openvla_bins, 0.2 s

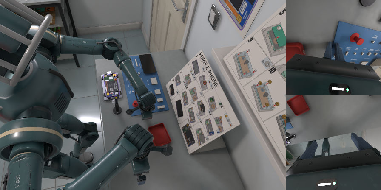R -19 230 719, -4 57 82, 22 81 -55, 110. L 5 96 1134, -7 36 93, -19 -92 34, 11. Base. Camera 1004, 4 -57 -82

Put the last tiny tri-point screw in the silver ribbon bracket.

128 128 128 128 128 128 255 128 129 130 128 128 128 25 128 128 128
